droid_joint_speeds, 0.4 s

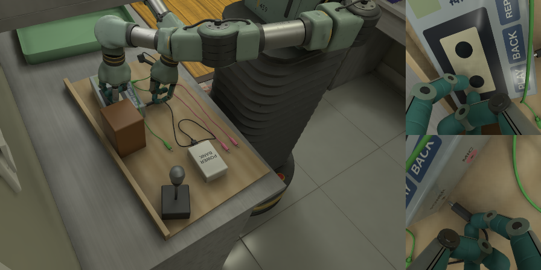R joints 89 24 -117 119 -151 82 78, 465 -84 812, 35 3 -94, -94 -8 -35, 12, tips 0 29 102, 7 1 143, -6 1 143. L joints 87 -11 -103 46 -115 91 -142, 595 -92 863, 9 1 -100, -99 -13 -9, 23, tips 0 -28 102, 13 -7 147, -13 -8 147. Torso joints 350. Base. Camera 786 586 1578, -39 -48 -79, -84 53 10

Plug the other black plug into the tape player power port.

[-0.02, -0.03, 0.03, -0.04, 0.00, 0.05, 0.06, 0.93, 0.000, 0.000, 0.000, 0.000, 0.000, 0.000, 0.000, 0.000, 0.000, -0.03, -0.06, -0.01, -0.15, 0.02, 0.02, -0.01, 0.83, 0.000, 0.000, 0.000, 0.002, -0.004, -0.001, 0.000, 0.000, 0.000, 0.000, 0.000, 0.000, 0.000]
